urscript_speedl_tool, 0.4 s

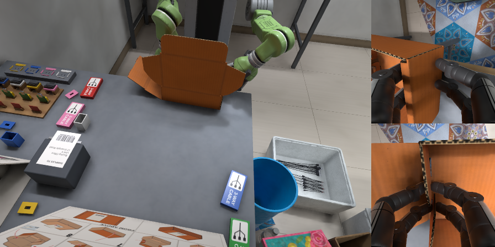R -49 600 684, -1 100 -3, 98 0 -20, 0, tips 18 -13 145, 18 4 144, -18 9 146, -18 -8 145. L 176 602 673, -53 84 11, 82 54 -17, 10, tips 18 10 144, 18 -16 144, -18 -16 145, -18 10 144. Base. Camera 634, 3 79 62, 100 -3 0

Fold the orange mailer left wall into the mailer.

speedl(in_tool([0.000, 0.000, 0.000, 0.00, 0.00, 0.00]), a=5) # right
rq_move(222) # right
set_thumb([0.000, -0.022, 0.001]) # right
set_index([0.000, 0.031, 0.004]) # right
set_middle([0.000, 0.027, 0.001]) # right
set_ring([0.000, -0.027, 0.001]) # right
speedl(in_tool([0.000, 0.000, 0.000, 0.00, 0.00, 0.00]), a=5) # left
rq_move(255) # left
set_thumb([0.000, 0.000, 0.000]) # left
set_index([0.000, 0.000, 0.000]) # left
set_middle([0.000, 0.000, 0.000]) # left
set_ring([0.000, 0.000, 0.000]) # left
set_base([0.000, 0.000, 0.000])
